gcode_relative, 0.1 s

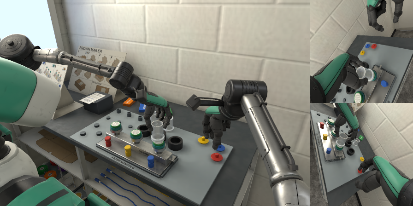R 493 -259 186, 1 0 -100, 75 66 0, 34, tips 15 22 124, 24 71 126, 6 72 125, -10 40 66, -22 39 60. L 495 -64 160, 1 1 -100, -88 48 0, 33, tips 15 -22 125, 21 -70 125, 4 -70 126, -12 -64 122, -28 -66 109. Base. Camera -6 -434 564, 71 54 -45, 59 -80 -2

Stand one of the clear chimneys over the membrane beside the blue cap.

T1 G91 G1 X0.0 Y0.0 Z0.0 A0.0 B0.0 C0.0 S33.7
T2 G91 G1 X-0.1 Y-0.3 Z-3.9 A0.3 B0.0 C0.5 S18.7
